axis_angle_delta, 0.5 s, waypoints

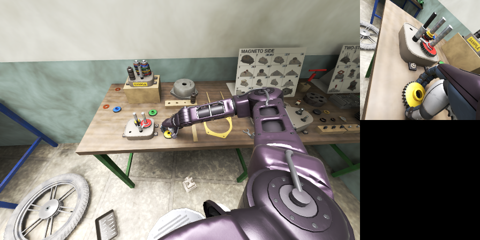R 490 -173 12, 0 0 -100, 90 43 0, 49, tips 13 7 105, 20 68 105, 5 69 105, -8 34 56, -18 33 50. Base. Head -29 49. Camera 120 -40 561, 58 -31 -75, -48 -88 0

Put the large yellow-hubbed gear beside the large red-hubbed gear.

position: 0.7 0.2 3.5; gripper: 3.0; thumb: 0.2 3.0 -0.6; index: -0.1 -1.5 -0.2; middle: 0.0 -1.5 -0.3; ring: 0.0 0.0 -0.4; little: 0.1 0.1 -0.3
base: 0.0 0.0 0.0
